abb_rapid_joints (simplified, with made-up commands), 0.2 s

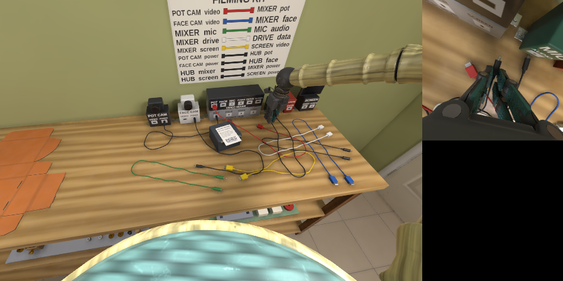R joints 117 39 43 94 -71 -56 22, 826 -269 54, 9 4 -100, 35 -94 0, 12. Torso joints 691. Base. Head 3 48. Camera 128 2 637, 67 4 -75, 5 -100 0
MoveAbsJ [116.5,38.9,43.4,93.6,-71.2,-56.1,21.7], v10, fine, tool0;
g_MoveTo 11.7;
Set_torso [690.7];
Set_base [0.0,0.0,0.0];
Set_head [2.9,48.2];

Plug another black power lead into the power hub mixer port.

MoveAbsJ [118.4,36.2,43.7,97.6,-72.5,-55.8,31.6], v300, fine, tool0;
g_MoveTo 0.1;
